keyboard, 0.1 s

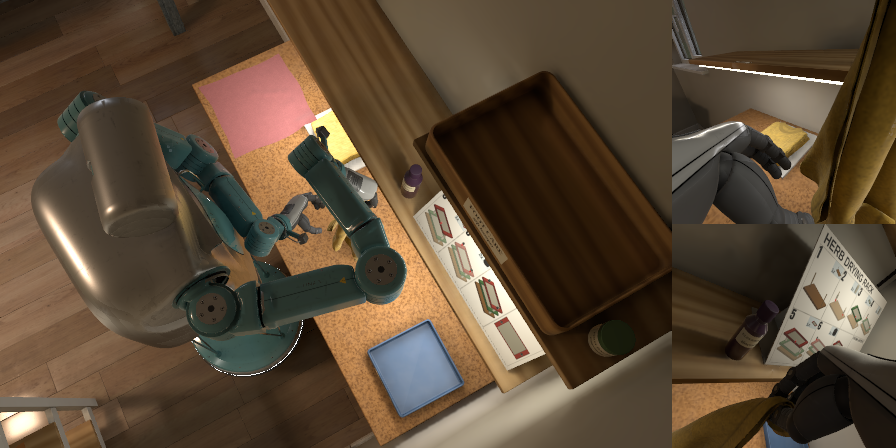R 46 1224 452, 0 100 0, 96 0 -29, 0, tips 16 45 122, 25 54 125, 4 55 124. L -54 1417 469, 57 82 -2, -4 0 -100, 52, tips 15 -13 124, 21 -80 125, 4 -80 125. Base. Camera 1698, -1 95 30, 100 1 0

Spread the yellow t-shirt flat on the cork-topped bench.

L> d2 f2 s1
